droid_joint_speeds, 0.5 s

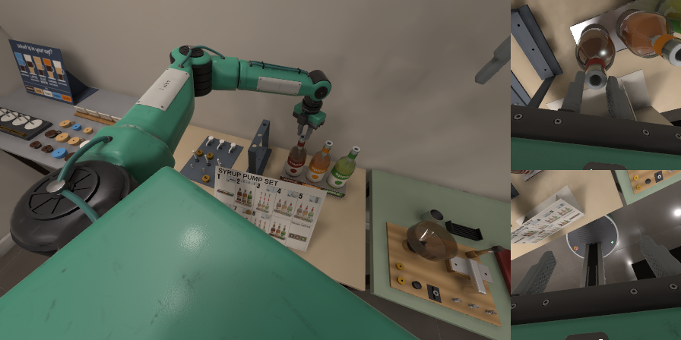R joints 136 33 -102 99 -50 98 -115, 485 -126 710, 0 0 -100, 0 -100 0, 110. L joints 87 34 -100 81 90 -78 34, 678 198 305, 0 -1 -100, -23 -97 1, 28. Torso joints 769. Base. Head 35 54. Camera 115 42 829, 47 33 -82, 57 -82 0

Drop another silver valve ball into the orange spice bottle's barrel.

[0.00, 0.00, 0.00, 0.01, 0.00, 0.00, 0.00, 0.00, 0.05, 0.21, -0.03, 0.18, 0.01, 0.00, 0.19, 0.74, 0.002, 0.000, 0.000, 0.000, 0.00, 0.00]
